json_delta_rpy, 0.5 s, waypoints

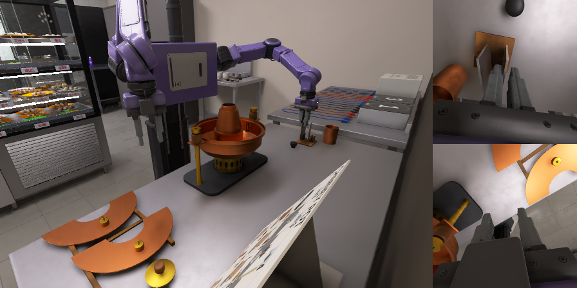R 429 -339 223, 0 0 -100, -28 -96 0, 40. L 467 415 95, 1 0 -100, -99 -13 -1, 13. Base. Camera 970 -562 455, -70 59 -41, 65 76 -2

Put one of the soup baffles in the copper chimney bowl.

{"right": {"position": {"x": -0.1, "y": -0.1, "z": 0.0}}, "left": {"position": {"x": -0.3, "y": 0.3, "z": 5.9}, "rotation": {"roll": -0.4, "pitch": 0.4, "yaw": 0.0}, "grip": 0.00}, "base": {"forward": 0.1, "left": 0.0, "turn_left": 0.0}}
